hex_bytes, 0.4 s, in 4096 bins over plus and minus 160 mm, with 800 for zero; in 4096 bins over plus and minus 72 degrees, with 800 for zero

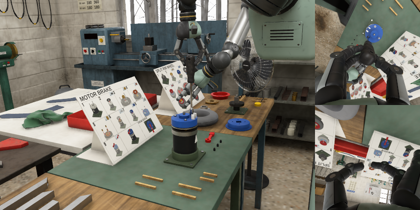R 111 341 1357, -65 65 39, -26 29 -92, 15, tips 0 -17 129, 23 103 129, 0 15 131, -23 102 130. L 113 163 1109, 2 100 -2, -100 2 -6, 19, tips 0 18 145, 23 -18 146, 0 -18 146, -23 -78 145. Base. Camera 543, -1 28 96, 100 5 0

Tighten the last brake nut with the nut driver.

800800800800800800E2D80080080080080080080080080080080080080B7C18047ED811B43F7B800800800800800800800800800800800800800800800
